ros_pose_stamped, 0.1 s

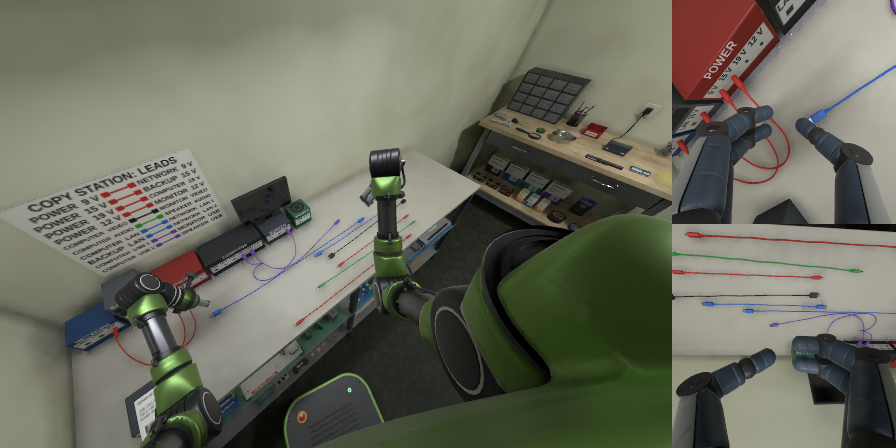R 584 -383 1201, 27 12 -96, -39 92 0, 16, tips 0 -17 130, 12 16 131, -12 16 131. L 584 305 967, 38 11 -92, -48 -82 -30, 25, tips 0 21 145, 12 -20 147, -12 -20 147. Base. Head -24 50. Camera 105 -32 1756, 58 -26 -77, -41 -91 0
right_pose: {position: {x: 0.5838, y: -0.3831, z: 1.2005}, orientation: {x: -0.195, y: 0.969, z: 0.032, w: 0.146}}
right_gripper: {position: 0.0160}
right_thumb: {thumb_x: 0.0000, thumb_y: -0.0168, thumb_z: 0.1298}
right_index: {index_x: 0.0115, index_y: 0.0164, index_z: 0.1310}
right_middle: {middle_x: -0.0115, middle_y: 0.0163, middle_z: 0.1307}
left_pose: {position: {x: 0.5842, y: 0.3054, z: 0.9669}, orientation: {x: -0.939, y: 0.278, z: -0.170, w: 0.111}}
left_gripper: {position: 0.0247}
left_thumb: {thumb_x: 0.0000, thumb_y: 0.0215, thumb_z: 0.1452}
left_index: {index_x: 0.0115, index_y: -0.0202, index_z: 0.1466}
left_middle: {middle_x: -0.0115, middle_y: -0.0204, middle_z: 0.1466}
base: {forward: 0.0000, left: 0.0000, turn_left: 0.000}
head: {pan: -0.420, tilt: 0.874}

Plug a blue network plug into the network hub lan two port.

right_pose: {position: {x: 0.5838, y: -0.3829, z: 1.2006}, orientation: {x: -0.195, y: 0.969, z: 0.032, w: 0.146}}
right_gripper: {position: 0.0159}
right_thumb: {thumb_x: 0.0000, thumb_y: -0.0168, thumb_z: 0.1299}
right_index: {index_x: 0.0115, index_y: 0.0169, index_z: 0.1309}
right_middle: {middle_x: -0.0115, middle_y: 0.0171, middle_z: 0.1308}
left_pose: {position: {x: 0.5742, y: 0.2969, z: 0.9635}, orientation: {x: -0.952, y: 0.250, z: -0.151, w: 0.092}}
left_gripper: {position: 0.0251}
left_thumb: {thumb_x: 0.0000, thumb_y: 0.0220, thumb_z: 0.1455}
left_index: {index_x: 0.0115, index_y: -0.0203, index_z: 0.1467}
left_middle: {middle_x: -0.0115, middle_y: -0.0206, middle_z: 0.1468}
